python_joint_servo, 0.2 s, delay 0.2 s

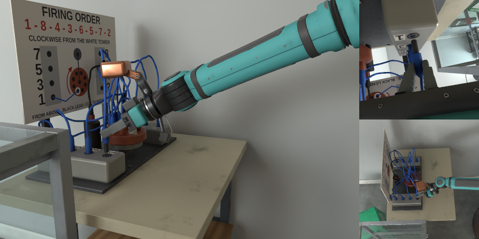R joints 33 8 106 71 29 -85, 801 -353 935, 87 -2 -49, 2 100 0, 15. Camera 571 387 1142, 5 -97 -22, -100 -5 0
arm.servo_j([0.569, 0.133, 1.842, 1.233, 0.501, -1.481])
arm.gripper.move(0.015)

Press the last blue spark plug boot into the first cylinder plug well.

arm.servo_j([0.565, 0.139, 1.841, 1.199, 0.498, -1.451])
arm.gripper.move(0.000)
